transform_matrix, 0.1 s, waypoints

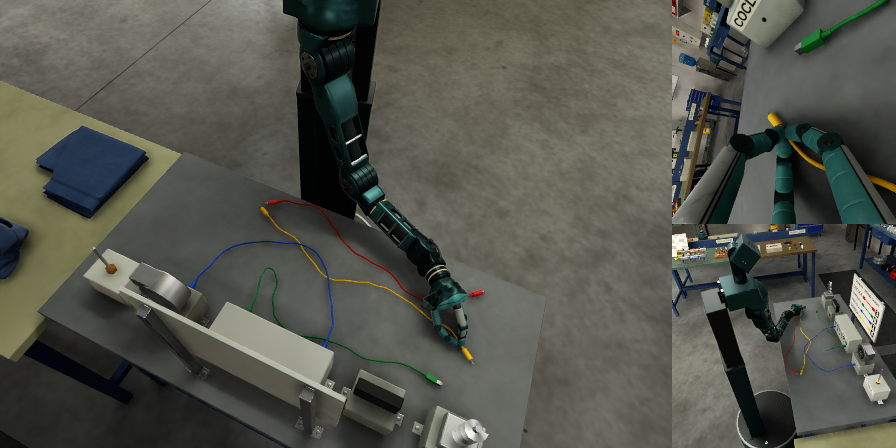R 540 437 16, 73 44 -52, -45 -27 -85, 0, tips 0 -6 154, 9 5 153, -8 4 154. Base. Camera 927 137 1032, -55 -5 -83, -17 98 5
matrix: 0.518 -0.446 0.730 0.540 -0.855 -0.273 0.441 0.437 0.003 -0.853 -0.523 0.016; gripper: 0.000; thumb: 0.000 -0.006 0.154; index: 0.009 0.005 0.153; middle: -0.008 0.004 0.154
base: 0.000 0.000 0.000

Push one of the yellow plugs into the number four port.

matrix: 0.514 -0.451 0.729 0.540 -0.858 -0.271 0.437 0.437 0.000 -0.850 -0.526 0.015; gripper: 0.040; thumb: 0.000 0.023 0.132; index: -0.028 -0.016 0.120; middle: 0.030 -0.017 0.119
